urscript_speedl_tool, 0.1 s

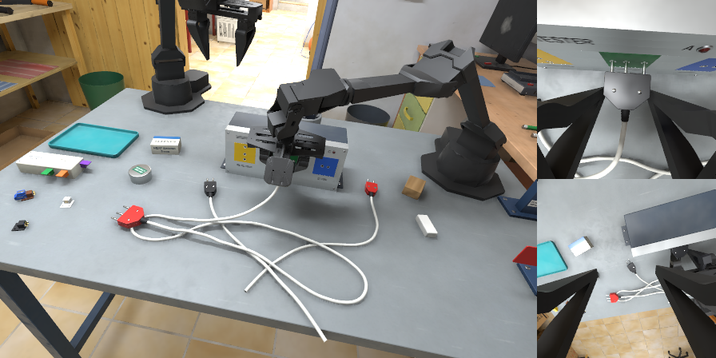R -79 183 618, 0 100 2, 94 1 -34, 66. L 67 382 531, 7 93 37, 98 -1 -18, 47. Camera 1278, 5 62 78, 100 -8 0

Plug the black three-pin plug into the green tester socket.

speedl(in_tool([0.000, 0.000, 0.000, 0.00, 0.00, 0.00]), a=5) # right
rq_move(0) # right
speedl(in_tool([0.005, 0.003, 0.004, 0.00, 0.00, 0.00]), a=5) # left
rq_move(93) # left
